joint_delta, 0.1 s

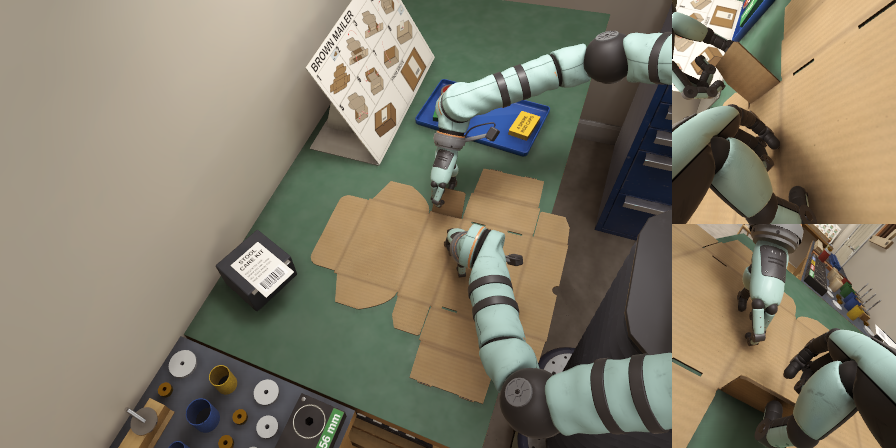R joints 58 37 -61 60 130 -69 -44, 524 -119 51, -12 10 -99, 18 98 8, 16, tips 14 19 91, 14 59 91, 6 36 62. L joints 50 26 -67 86 53 -58 30, 469 -8 1, 11 9 -99, -56 83 2, 28, tips 13 -12 91, 13 -68 91, 5 -37 62. Torso joints 336. Base. Camera 328 591 996, 34 -49 -81, -90 -41 -13

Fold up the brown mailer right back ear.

R503495502486506493495501t500500500i499500501m500500500 L505487493473510500490507i499487504m500500500 B499500500
